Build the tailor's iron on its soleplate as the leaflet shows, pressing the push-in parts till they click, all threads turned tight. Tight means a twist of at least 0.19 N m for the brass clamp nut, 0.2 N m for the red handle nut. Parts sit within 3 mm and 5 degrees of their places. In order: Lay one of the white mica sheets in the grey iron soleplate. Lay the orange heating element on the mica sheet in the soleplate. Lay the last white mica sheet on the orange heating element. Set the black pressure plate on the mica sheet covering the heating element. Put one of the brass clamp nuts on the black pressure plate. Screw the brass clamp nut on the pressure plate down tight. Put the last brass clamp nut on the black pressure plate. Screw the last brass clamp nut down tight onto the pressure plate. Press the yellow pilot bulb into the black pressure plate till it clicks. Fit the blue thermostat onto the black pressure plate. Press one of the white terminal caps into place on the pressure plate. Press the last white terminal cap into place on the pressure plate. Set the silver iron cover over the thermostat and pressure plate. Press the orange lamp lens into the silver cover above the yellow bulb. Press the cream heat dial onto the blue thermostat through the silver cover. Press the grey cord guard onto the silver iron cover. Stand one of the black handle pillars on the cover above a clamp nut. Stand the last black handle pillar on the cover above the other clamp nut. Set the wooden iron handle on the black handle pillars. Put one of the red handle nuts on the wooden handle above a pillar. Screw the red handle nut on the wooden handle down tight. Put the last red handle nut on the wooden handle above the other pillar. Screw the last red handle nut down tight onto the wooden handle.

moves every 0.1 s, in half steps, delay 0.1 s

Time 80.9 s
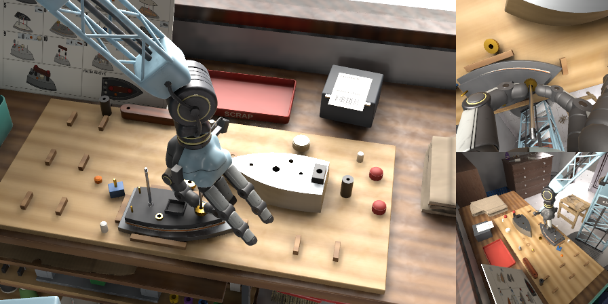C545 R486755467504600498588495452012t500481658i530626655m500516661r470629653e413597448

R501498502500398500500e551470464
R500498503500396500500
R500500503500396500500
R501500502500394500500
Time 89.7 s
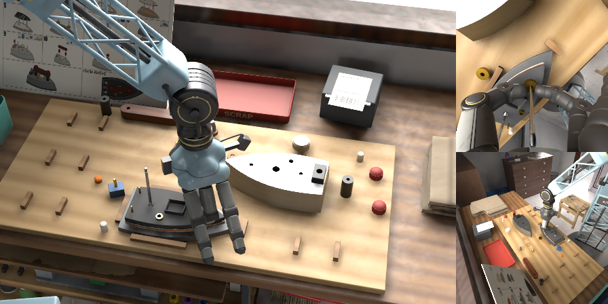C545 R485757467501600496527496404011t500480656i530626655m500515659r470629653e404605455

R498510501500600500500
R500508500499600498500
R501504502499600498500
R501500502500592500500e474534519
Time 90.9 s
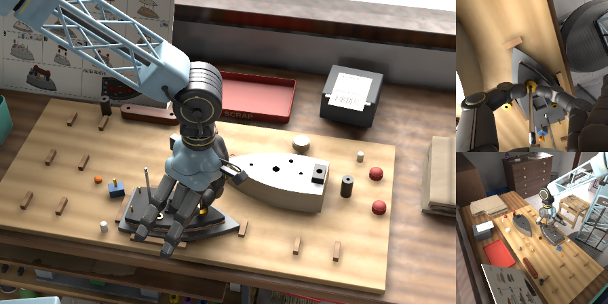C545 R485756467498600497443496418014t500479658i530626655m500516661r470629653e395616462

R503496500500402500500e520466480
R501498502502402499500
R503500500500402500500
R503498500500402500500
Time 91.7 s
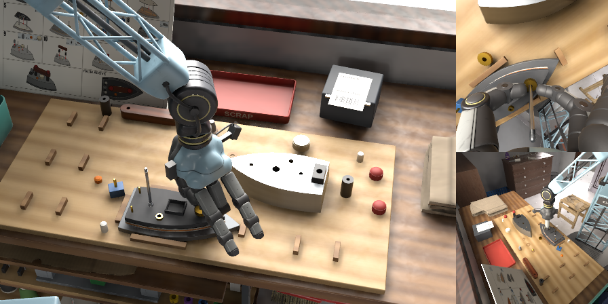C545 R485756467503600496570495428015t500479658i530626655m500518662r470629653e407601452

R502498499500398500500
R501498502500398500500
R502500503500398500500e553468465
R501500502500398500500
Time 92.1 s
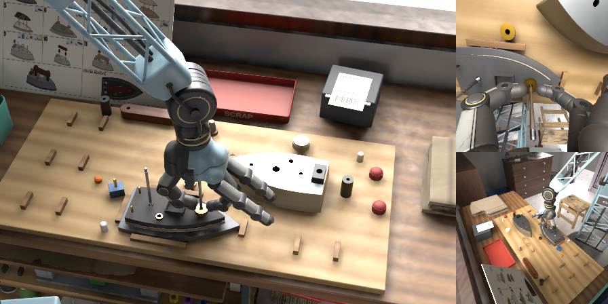C545 R486755467505600499600495491015t500479658i530626655m500518662r470629653e418594445

R500500500500396500500
R498498501501392502500
R498500501500390503500
R498500501498388501500
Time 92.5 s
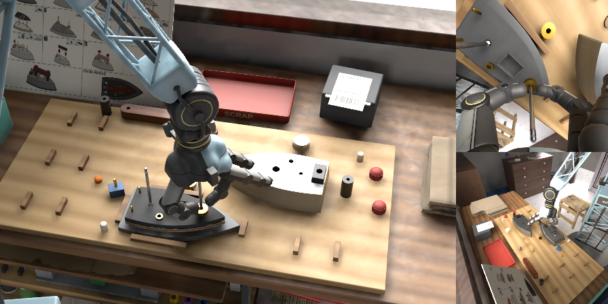C545 R486755468504600502579495561015t500479658i530626655m500518662r470629653e429588437

R498500501500386500500e558488464
R498500501501384502500
R499500498501382502500
R497502500498382501500
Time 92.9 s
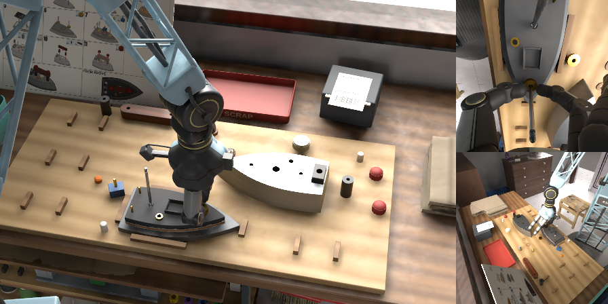C545 R485756468502600504510496599015t500479658i530626655m500518662r470629653e441585430

R497504500500382500500
R498510501500432500500
R503512500501520502500
R501512502501592502500
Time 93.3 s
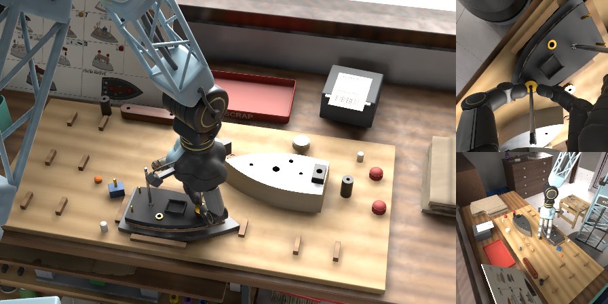C545 R485756468499600504451496587015t500480657i530626655m500518662r470629653e452585424

R500512500500620500500
R500510500500622500500e436514548
R500510500500622500500
R500508500500622500500
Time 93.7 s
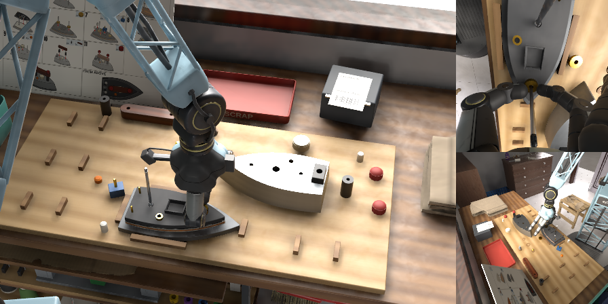C545 R486757468502600504526496596014t500481655i530626655m500518662r470629653e444586430

R500508500500620500500
R500508500500616497500
R500508500500612497500
R500508500500610497500
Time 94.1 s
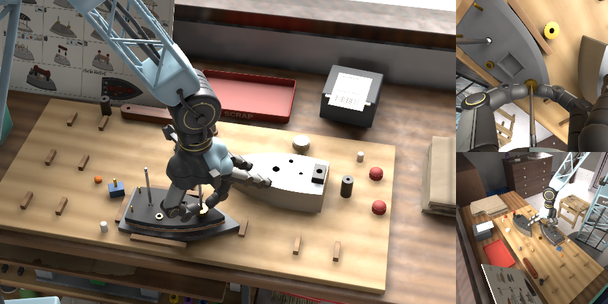C545 R486757467504600502588496548014t500481655i530626655m500518662r470629653e431589438

R501508502499610498500
R501508502499608498500e433540548
R501508502500606497500e435544547
R500508500500606497500
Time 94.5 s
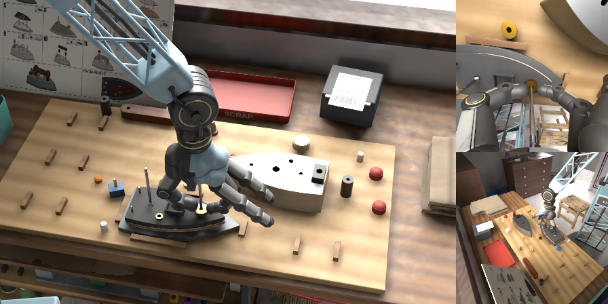C545 R486757467503600499597496477014t500481655i530626655m500518662r470629653e419595446

R500508500499604498500
R501508502499604498500
R501508502499602498500
R500508500499602498500e453550538
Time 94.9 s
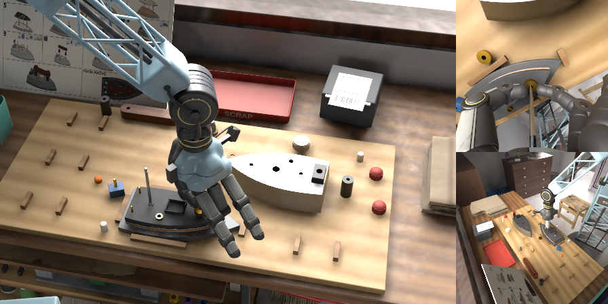C545 R485757467502600497559496419014t500481655i530626655m500518662r470629653e409602453

R500508500499602498500
R500508500499602498500
R501508502499600498500
R501506502499600498500e468546527
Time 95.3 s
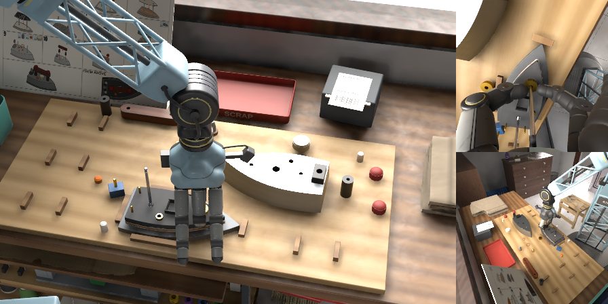C545 R485757467499600496494496400015t500480655i530626655m500518662r470629653e401609458

R501502502499600498500
R500498500500590500500
R500496500500530500500
R503494500500460500500e505488494
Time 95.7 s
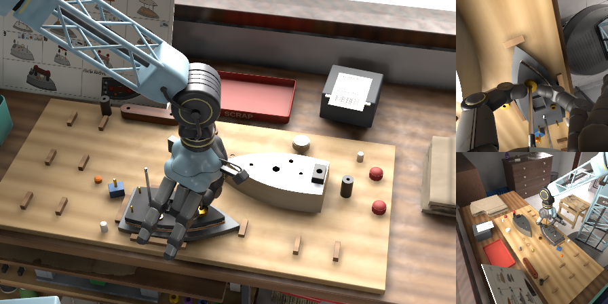C545 R484757467498600497437496422015t500480656i530626655m500518662r470629653e396616462

R503494500500414500500
R503496500500402500500
R501496502500400500500
R503498500500402500500e524466479
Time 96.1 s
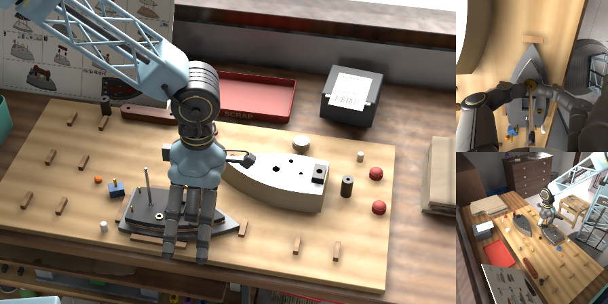C545 R485756467499600496489496401016t500479658i530626655m500518662r470629653e399611459

R503498500500402500500
R503500500500402500500
R503498500500402500500
R501500502500402500500
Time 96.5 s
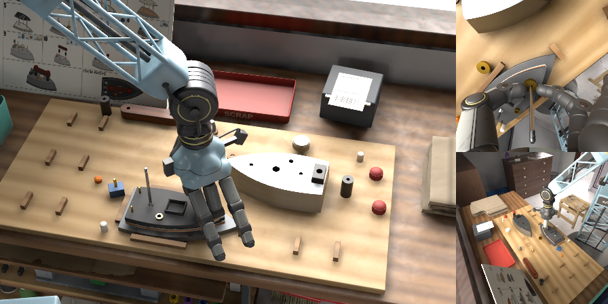C545 R486756467502600496555496417016t500479658i530626655m500518662r470629653e405604454

R500500500500400500500
R501500502500400500500
R501498502500400500500e546466465
R501498502500398500500
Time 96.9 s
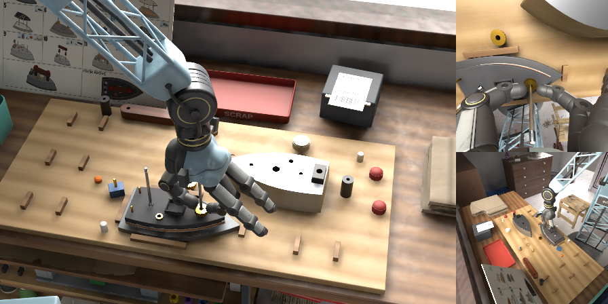C545 R486756467504600498596495472016t500479658i530626655m500518662r470629653e414596448

R500500500500396500500
R501500502500394500500
R500500503500394500500
R497500502498392501500
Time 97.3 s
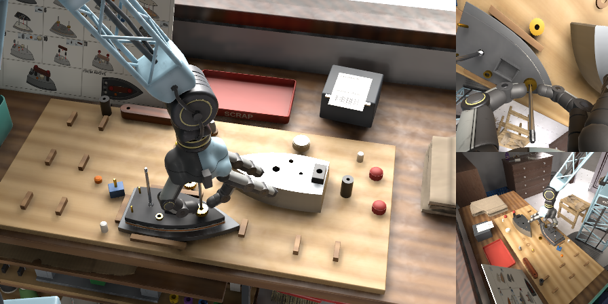C545 R486756468505600501590495543016t500479658i530626655m500518662r470629653e425590440

R498498501500390503500
R500500500501388502500e561486461
R500500500501386502500
R497500500500384500500
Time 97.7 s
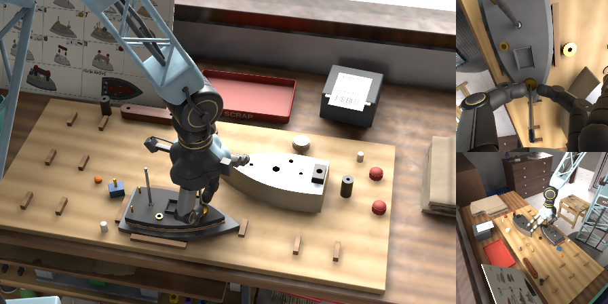C545 R486756468502600504534495594016t500479658i530626655m500518662r470629653e438586432

R497502500500384500500
R497512500498384501500
R497516500498400501500
R498512501501442502500
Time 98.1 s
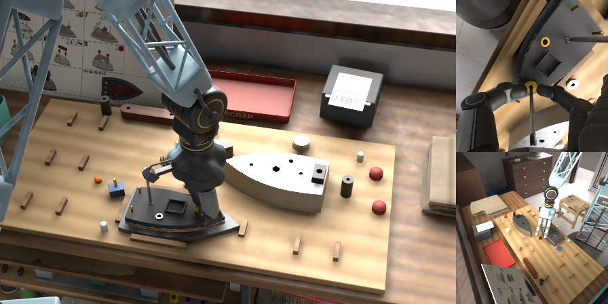C545 R485757468499600503455497589015t500480656i530626655m500518662r470629653e449585426

hold
hold
hold
R501510502500548500500
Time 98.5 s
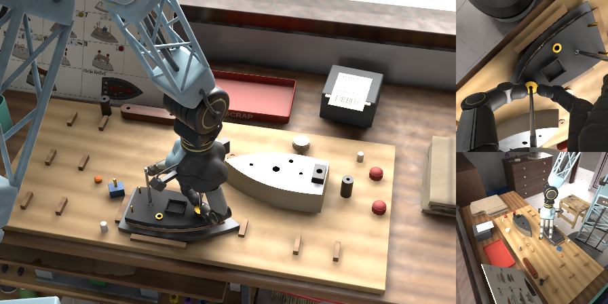C545 R485757468499600504441496580015t500480656i530626655m500518662r470629653e453585424

R501510502500594500500
R501510502500620500500
R500510500500622500500
R500510500500622500500
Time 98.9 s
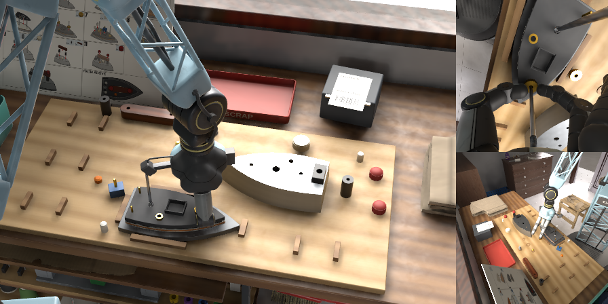C545 R486757468501600504496496600014t500481655i530626655m500518662r470629653e447586428

R500510500500622500500e436518548
R500508500502620499500e433520548
R500508500502616499500e433524548
R500508500500614497500e435528547
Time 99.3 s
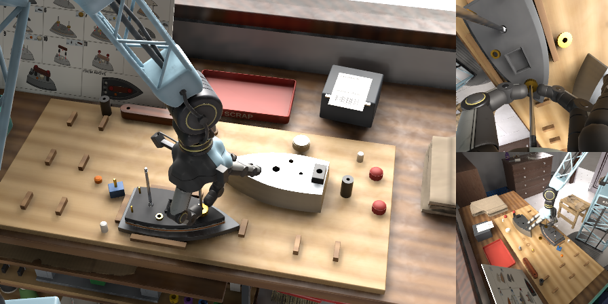C545 R486757468503600503570496571014t500481655i530626655m500518662r470629653e435588436

R500508500499612498500e435532547
R500508500499610498500e437534545
R501508502500608497500e437538545
R501508502500606497500e438540544
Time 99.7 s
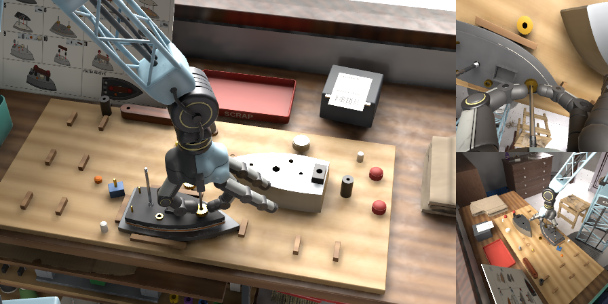C545 R486757467503600499600497504014t500481655i530626655m500518662r470629653e423593443

R500508503500604497500e443542543
R501508502499602498500e444544542
R500508503499602498500e447546540
R501508502499602498500e451548537
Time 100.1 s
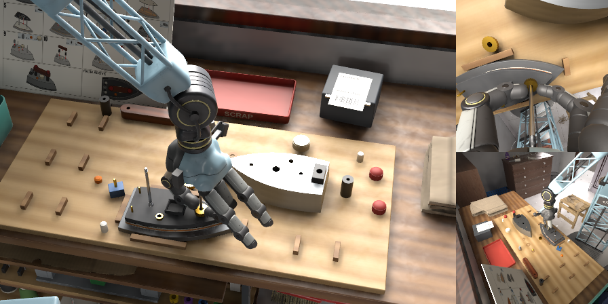C545 R485757467502600497579496439014t500481655i530626655m500518662r470629653e412599451

R501508502499602498500e455548537
R501508502499602498500e458548534
R501508502499602498500e463548533
R501508502499602498500e466548531
